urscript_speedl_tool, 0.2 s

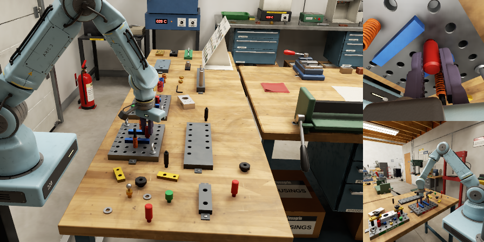R -122 552 1021, 0 100 1, 84 1 -54, 18. Base. Camera 600, 1 45 89, 100 -2 0

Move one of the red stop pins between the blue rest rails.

speedl(in_tool([-0.001, 0.000, 0.023, 0.00, 0.00, 0.00]), a=5)
rq_move(210)
set_base([0.000, 0.000, 0.00])
